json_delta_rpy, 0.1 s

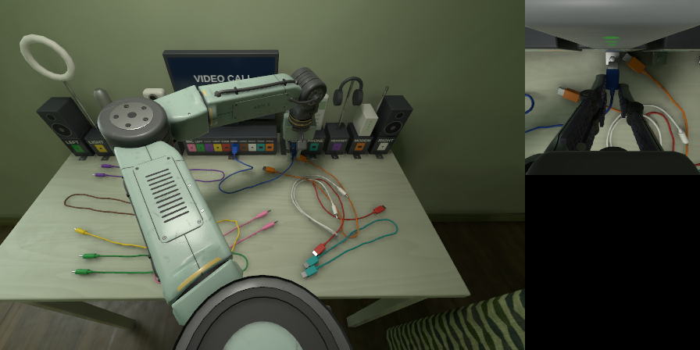R 759 -100 66, 16 1 -99, 1 -100 0, 16. Base. Head 0 50. Camera 234 0 573, 65 0 -76, 0 -100 0

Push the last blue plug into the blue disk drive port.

{"arm": {"position": {"x": -0.3, "y": 0.1, "z": -1.1}, "grip": 0.08}}
